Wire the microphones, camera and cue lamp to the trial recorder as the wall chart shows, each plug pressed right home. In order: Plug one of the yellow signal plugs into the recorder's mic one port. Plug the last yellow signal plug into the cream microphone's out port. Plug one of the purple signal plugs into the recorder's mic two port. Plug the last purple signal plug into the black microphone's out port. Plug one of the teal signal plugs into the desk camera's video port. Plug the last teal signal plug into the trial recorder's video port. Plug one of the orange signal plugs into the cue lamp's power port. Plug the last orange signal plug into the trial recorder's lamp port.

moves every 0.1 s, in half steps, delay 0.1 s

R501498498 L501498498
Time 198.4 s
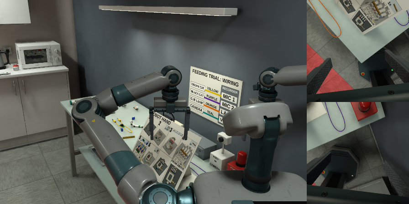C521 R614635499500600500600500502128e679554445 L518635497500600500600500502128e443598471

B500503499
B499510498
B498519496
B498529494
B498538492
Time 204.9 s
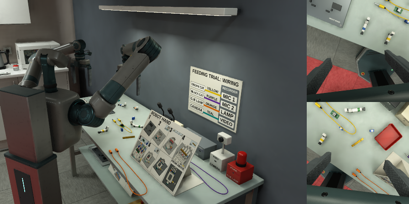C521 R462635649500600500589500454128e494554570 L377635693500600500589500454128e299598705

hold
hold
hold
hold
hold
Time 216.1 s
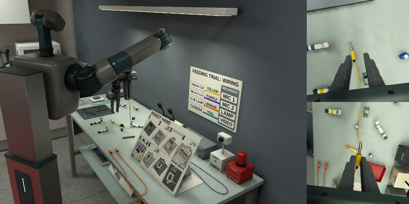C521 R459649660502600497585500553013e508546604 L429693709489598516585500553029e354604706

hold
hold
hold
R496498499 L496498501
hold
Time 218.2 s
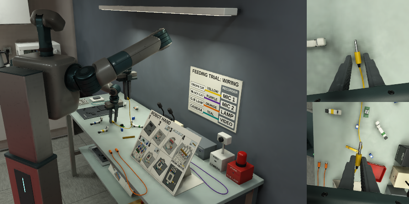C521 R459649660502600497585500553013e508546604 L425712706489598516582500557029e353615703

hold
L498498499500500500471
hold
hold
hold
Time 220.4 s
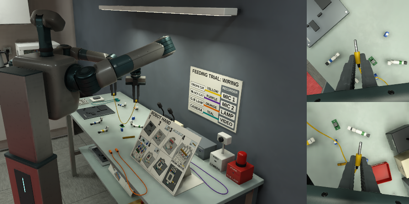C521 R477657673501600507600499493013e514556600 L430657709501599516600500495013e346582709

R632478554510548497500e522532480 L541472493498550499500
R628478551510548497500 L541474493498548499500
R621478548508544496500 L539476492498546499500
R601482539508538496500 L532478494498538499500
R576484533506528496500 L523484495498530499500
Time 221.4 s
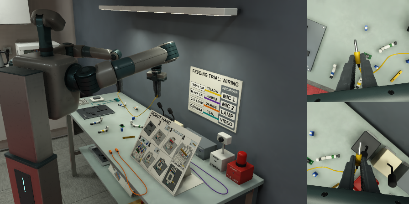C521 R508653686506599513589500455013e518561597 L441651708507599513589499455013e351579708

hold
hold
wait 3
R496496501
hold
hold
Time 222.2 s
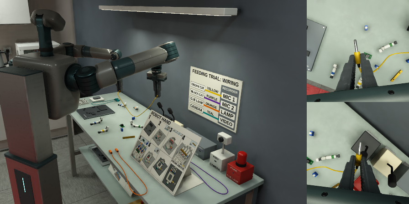C521 R508653686506599513589500455013e518561597 L441651708507599512589499455013e351579708

R496498499
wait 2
B500500497
B500500487
B500501473
L499498496 B499502459
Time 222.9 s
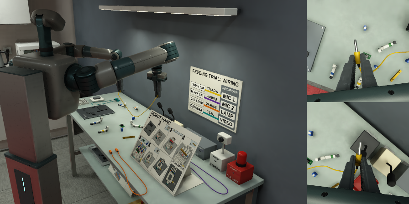C521 R513653681507599512587500451013e519561591 L446651705508599512587499451013e357579708

B499502448
B499501439
B500502432
B499502427
B499502426
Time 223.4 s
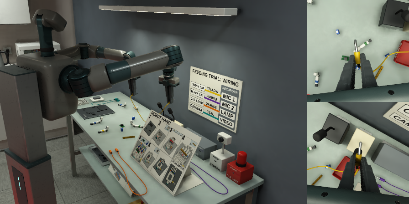C521 R533653647509599511575500434013e520561553 L473651685510599510575499434013e390579706

B499502430
B500502435
R495496502498500499500 B499502443
B499501453
B500501466
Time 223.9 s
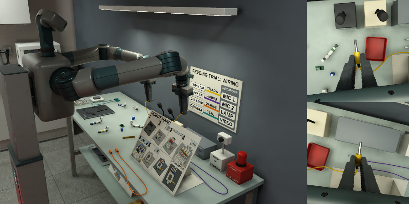C521 R548653601512599508556500417013e513561518 L499651652512599508556500417013e421579696

B500501480
R497498501
hold
hold
hold
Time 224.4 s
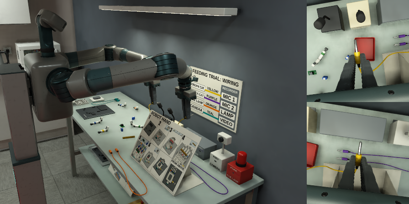C521 R549653595512599507553499415013e511561513 L502651648512599507553499415013e425579694

hold
R487510512499500502500 L478510497498500499500
R474524531496500505500 L453526494494500498500
R456542553495500509500 L422548492490500499500
R443556571492500510500 L400564489485500499500
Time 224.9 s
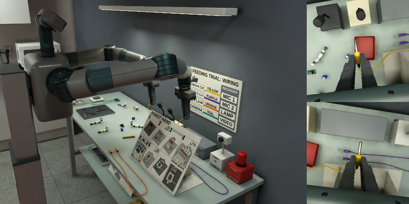C521 R547655597510599506553500415013e512563518 L498654647513599506553498415013e422581698

R436568581492500512500e506540604 L384574487484500499500
R433574583492498512500e503544609 L379576483482500498500
R436580580494498513500e500554610 L381574482482500498500
R441586573494498513500 L388570482484500499500
R456594561497500509500 L406556484485500499500e439542540
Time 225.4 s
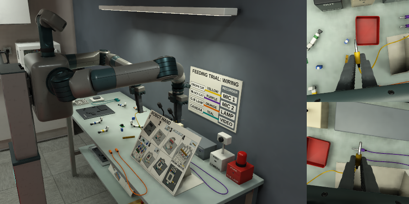C521 R535670613502600500554499416013e512571538 L476669644515599495553487416013e407593711

R467602546497500508500 L428542488489500501500e454532529
R483606530 L456524491
R494604517 L477512494
R501596511e493570540
R502584507
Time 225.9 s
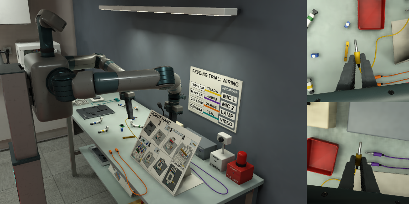C521 R530690621497600498554500416013e511586549 L465676643515598489553483417013e401597714

R502568505
R501550503
R501528503
hold
hold
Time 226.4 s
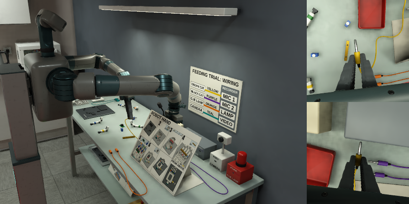C521 R531702622497600498554500416013e510593552 L465676643515598489553483417013e401597715

hold
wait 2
R499498496 L499498497
L501500498
R499498496
hold
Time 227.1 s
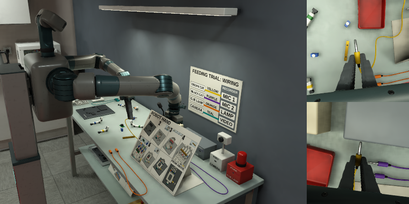C521 R531703622497600498554500416013e510593552 L465676643515598489553483417013e401597714

R499498497 L499498497
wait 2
R502494501
R503492503
R506492506
R508494507
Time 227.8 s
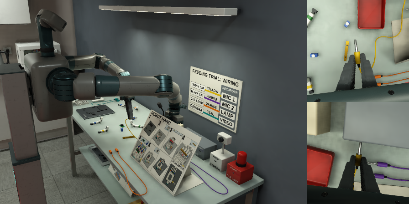C521 R532702622497600498554500416013e510593552 L465676642515598489553483417013e401597714

R508496507
R509498505
hold
hold
hold
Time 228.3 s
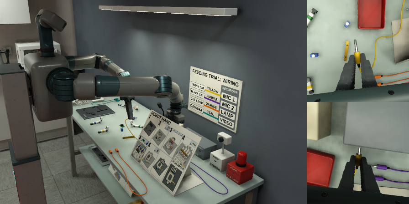C521 R534702624497600498554500416013e510594553 L465676642515598489553483417013e401597714

hold
R506496502
R513496506
R518498510
R519498511
R521498512
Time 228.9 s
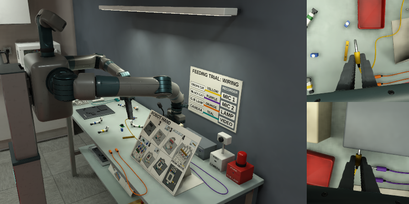C521 R535702625497600498554500416013e509596555 L465676642515598489553483417013e401597714

R521498512
R523498512501500496500
R526498515
hold
hold
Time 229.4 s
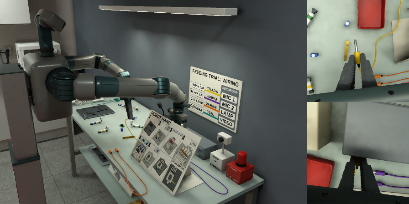C521 R539702627497600498554500416013e507598559 L465676642515598489553483417013e401597714

hold
hold
hold
R506498502
R500498500503502497517
hold
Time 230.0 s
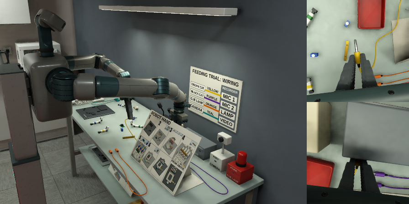C521 R539702627497600498554500416020e507598559 L465676642515598489553483417013e401597714

R497498497
hold
R493492495
R493478495e499482502
R491458495e503470497 L502500501
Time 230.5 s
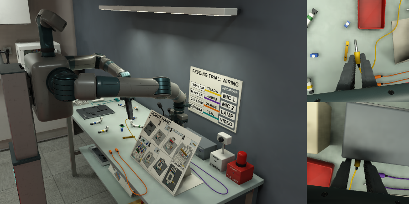C521 R539702627498600499553500415030e508596557 L465676642515598489553483417013e401597714

R491436490e507454486 L520510503499500497500
R488418485501500498500 L545520505498498495500
R492406470501500496500 L572532506497498490500
R497394454504500495500 L592540509496498488500
R501388441505500493500e515418420 L602546510494498485500
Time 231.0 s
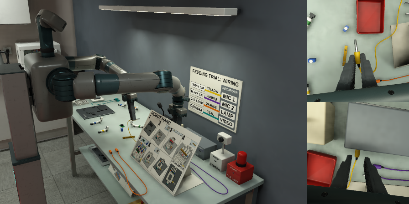C521 R537688624500600499553500415030e511583549 L473680644518598488553480418013e404601712

R501386435505500491500e509412412 L608548512495498483500
R502390433505500491500 L609548515495498483500
R501400437505500491500 L609550515495498483500
R501418448504500495500 L611550515495496483500e537540460
R501436460504500495500 L610548513495496483500
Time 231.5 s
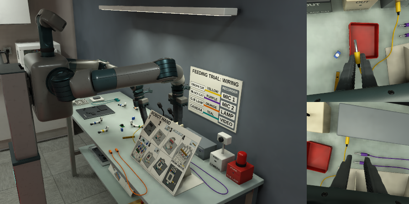C521 R538665611506600504553500415030e512567531 L497691646528595484552471419013e410610706

R500460477 L600548511496498486500
L583546510496498488500
L561542506
R496496499 L539536503
L521522501
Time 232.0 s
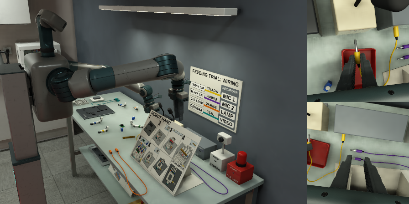C521 R539660608508600505553500415030e512564526 L513700648534592482551466421013e416617698

L507512498
hold
hold
hold
hold
hold
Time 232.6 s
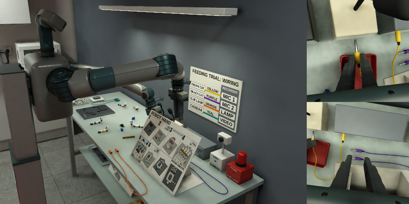C521 R539660608507600505553500415030e512564526 L515702648534592482551466421013e417618697

hold
R496498501
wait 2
R497498501 L501494503
L504492506
L506492508
L508496507
L508496507
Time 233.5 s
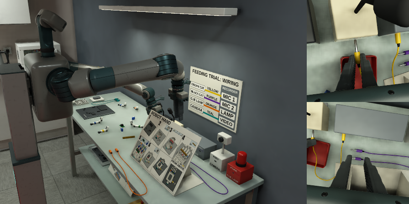C521 R539660608507600505553500415030e512564527 L516701649534592482551466421013e417617696

L508498507
hold
L503496503503500499500
hold
hold
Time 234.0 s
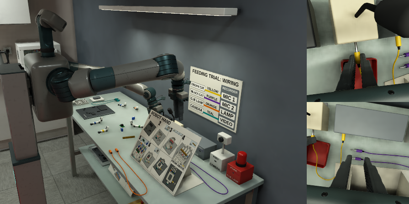C521 R539660608507600505553500415030e512564527 L517702650534592482551466421013e418618696

hold
L503496503
L510496508
L515496512
L519496513
L520496515
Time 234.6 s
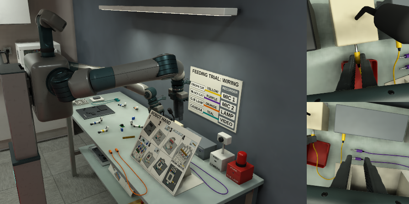C521 R539660608508600505553500415030e512564527 L519701651534592482551466421013e420618694

L520496515
L522496516501498496500
L526496517
hold
L513496511
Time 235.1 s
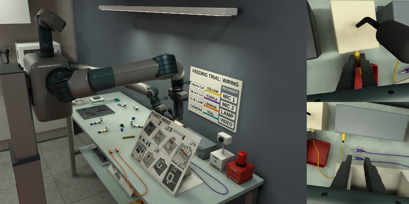C521 R539660608508600505553500415030e512565527 L522701653533593482551466421013e421618692

hold
hold
hold
R491502507498492499500 L505496504
R482504515497482501500 L499496502501500496517
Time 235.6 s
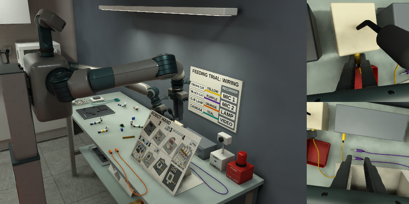C521 R538660608508600505554500416030e512565527 L522701653533593482551466421013e421618692

R471506524497470501500
R462508531497462501500e500508532 L496494501
R455508533498456499500e498506537 L489478502e497482509
R452508536496452499500 L482454509501498498500
R452508536496450499500 L472432520502494501500
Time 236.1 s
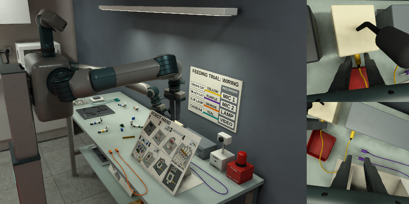C521 R532662614506600504574498432030e512565532 L522699654535592483550466421030e420615694

R453508537496450501500 L457422527503490503500
R456510536496450501500 L437418535504478508500
R457510534496452501500 L416422541506468513500
R457510534497452501500e496512541 L402428544507460515500
R457508534497450501500 L395432546509456518500
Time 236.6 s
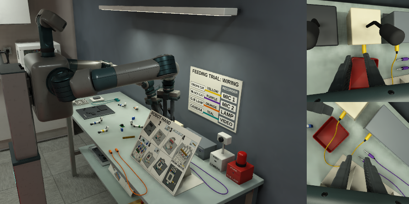C521 R523665621504600503592497462030e511567539 L509683661532594491564471429030e413605705

R459508532497450501500 L393434547511454518500e460440541
R458508534496450501500 L393436547511452518500e467440533
R459510532496452501500 L393436547511452518500
R459510532496452499500 L391436545511452518500
R459510532496452499500 L389434544511452518500
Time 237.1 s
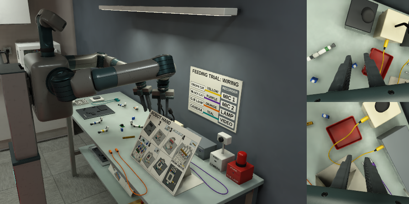C521 R515667628503600501600497496030e510569547 L488671670522597507586484452030e404593713

R459508532498450499500 L389434544511452518500
R459508532497450501500 L394434544511454518500
R457510532497450501500e489514545 L400440539509458518500e468454519
R457510532496452501500 L417448533507464515500
R457510534496452501500 L435460524506472513500
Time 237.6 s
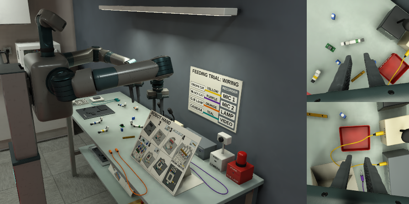C521 R506669635502600500594498533030e508571555 L467658679506598518598497482030e396584718

R457510534496452501500 L457476513
R457510534497452501500 L477486505
R459510532497452501500
R460510531498456499500
R466508526498464499500
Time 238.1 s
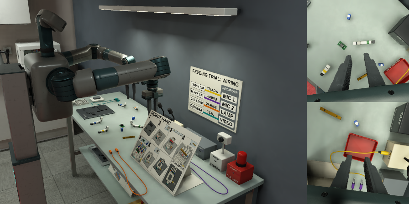C521 R499671642502600498580499560030e506574563 L463655681503598519599500487030e394581719

R472506520498474499500
R483502511500484500500e491502520
R492500504500492500500e494498511
Re497502508
hold
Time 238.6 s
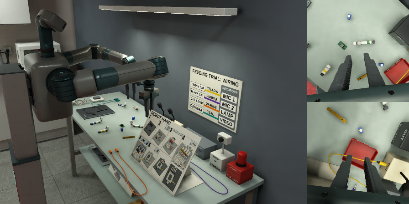C521 R495672645503600498572500569030e504575567 L463655681502598519599500487030e394581719

hold
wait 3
R499498496
hold
hold
hold
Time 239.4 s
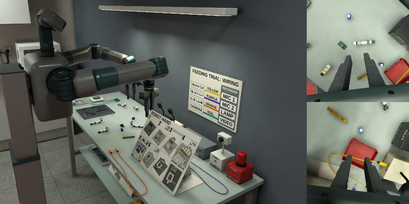C521 R495672644503600498572500569030e504575567 L463655681502598519599500487030e394581719

B501499499
B506493492
B515483481
R506500494 L506500494 B525471469
B532463460
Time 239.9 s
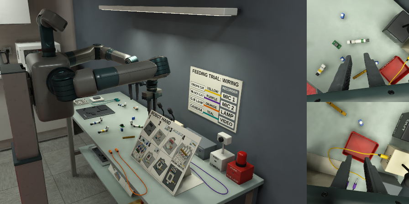C521 R507672635503600497576499565030e513575556 L476655673504598518598499482030e411581714

B534459457
B532461459
B527468465
B518479476
hold
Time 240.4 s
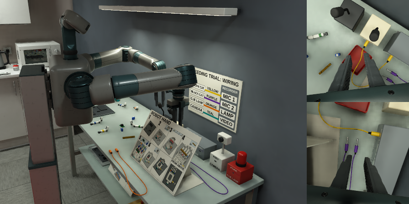C521 R541673604502600498584500554030e533574527 L516655645505598519595501468030e453581698

hold
hold
hold
hold
hold
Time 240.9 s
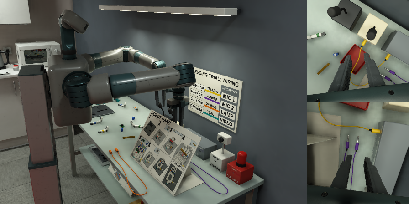C521 R539672606502600497584500554030e533575527 L514655648506598518595500468030e453581698

hold
hold
hold
hold
hold
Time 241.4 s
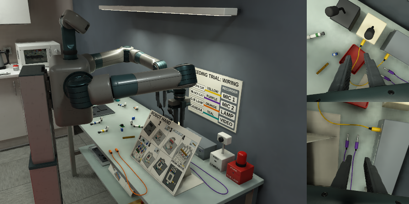C521 R539672605502600497584500554030e533575527 L514655647506598518595500468030e454581698

hold
hold
hold
R497522497496500505503 L500498494
R496548494494500511495 L503498491
